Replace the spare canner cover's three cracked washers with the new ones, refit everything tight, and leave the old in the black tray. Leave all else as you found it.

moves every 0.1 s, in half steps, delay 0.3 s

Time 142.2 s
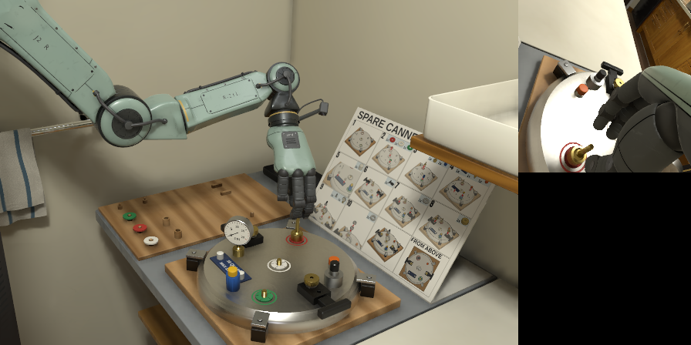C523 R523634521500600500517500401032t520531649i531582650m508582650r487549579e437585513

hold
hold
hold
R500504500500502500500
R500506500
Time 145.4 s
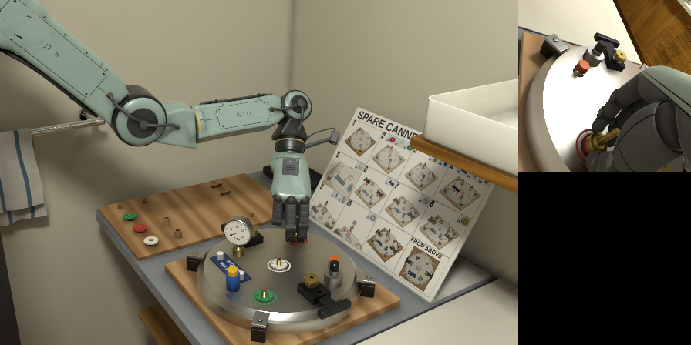C523 R523649521500600500497500400018t520536649i531576650m508570650r487549579e442586515

R501500498500422500500t503529489i498484495m499488494r500500497
R501500498500422500500t503530488i498483494m500488494r500501497
R503500499501424498500r500501497
R503500499501426498500r500501497
R503500499501430498500
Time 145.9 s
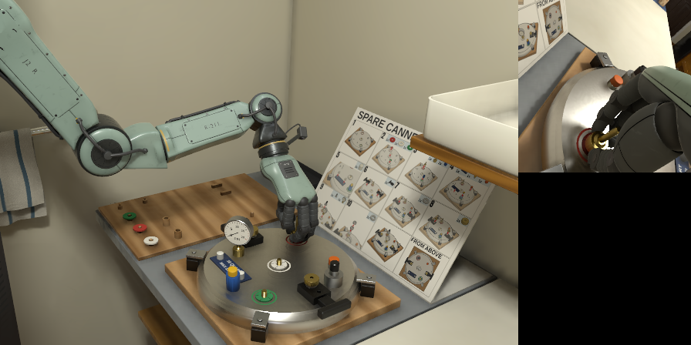C523 R523650521499600500555501416014t520539648i531576650m507569649r487549573e426599506

R504500502500434500500r500501498
R504500502500436500500
R504500502501438498500r499501498
R504500502502440501500
R503500504502440501500
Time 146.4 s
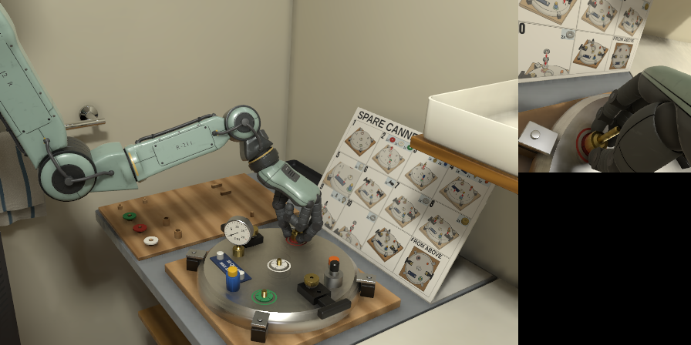C523 R523650520499600499595500470014t519539648i532575650m508570649r487550569e413606496

R503500504500440500500
R501500503500440500500
R501500503502440501500t506530488
R501500503501438503500
R500500504501436503500
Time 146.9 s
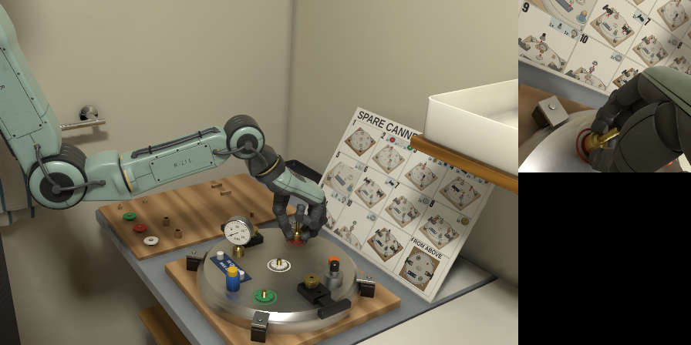C523 R524650520500600499596500528014t518539648i532575650m508569649r486551567e413606491

R500500504501432503500
R500500504500430500500
R500500504499426502500
R499500506499422502500
R497500505501420503500
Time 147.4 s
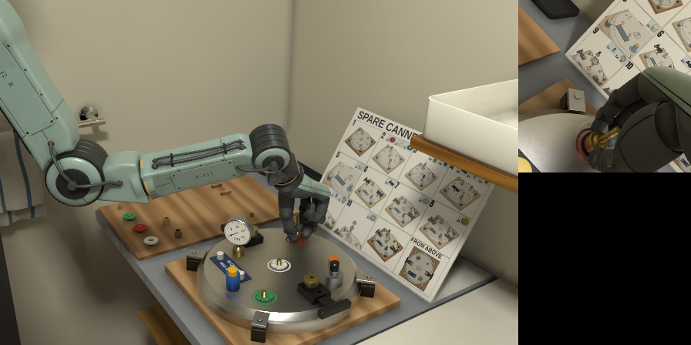C523 R525650520500600500563500577014t519539648i532575650m508569649r486551567e424602488

R497498505501424503500
R495500504499428502500
R495500504499434502500t506530488i496483494m499490495
R496498503498440504500
R495498502498450504500
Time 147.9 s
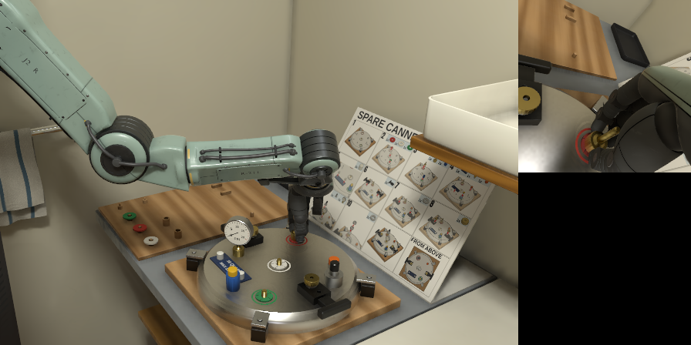C523 R525649521501600500496500600014t519539648i532575650m508569649r486551567e445589487

R495500502497464501500
R495498502497480501500i497482493m500492496
R493498501499492502500
hold
hold
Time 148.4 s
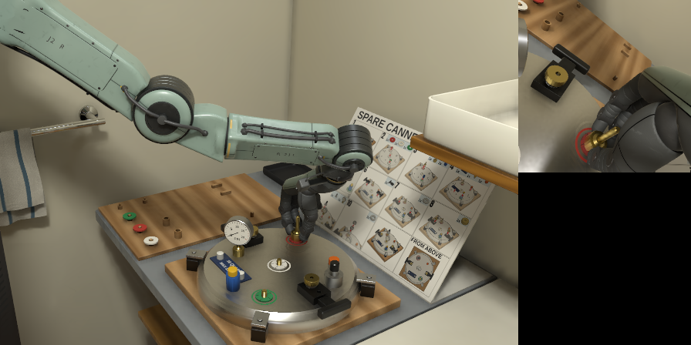C523 R525650522501600500448500586013t521539648i530576650m508567648r486551567e461573491

R497500501t502516495i499490497m500496498
R500500500t500499500i500499500m500499500
R500500500497506501500i500501500m500501500
R500500500498510499500
R498500499500520500500t500500499i499500500m500501500
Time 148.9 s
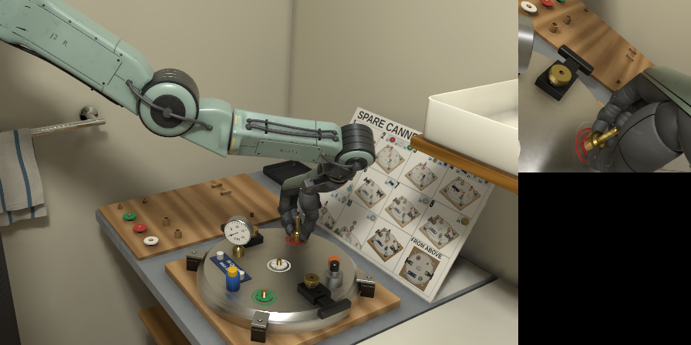C523 R525649522500600501445500584014t521539648i530576650m508568648r486551567e463570492

R498500499500534500500i500501500m500501500
R497500496500546500500t500496500i500505500m500505500r500500501
R496500498500554500500t499494500i500507499m500510500r500498506
R498500499500562500500t499495501i500505500m500510501r501497508
R498500499500568500500t499498500i500501500r501498508
